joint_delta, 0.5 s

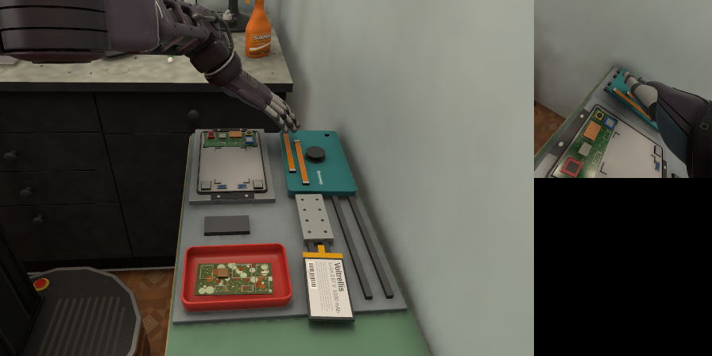R joints 101 22 -113 95 61 -60 90, 567 -9 943, -3 7 -100, 100 -3 -3, 22, tips 50 86 62, 22 117 85, 4 124 91, -15 116 87, -34 98 77. Torso joints 653. Base. Camera 520 -646 1317, 10 78 -61, 99 -9 5

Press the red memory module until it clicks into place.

R500500500500500500500478t470453506i493424520m501413475r506417470l516434478 B500500500
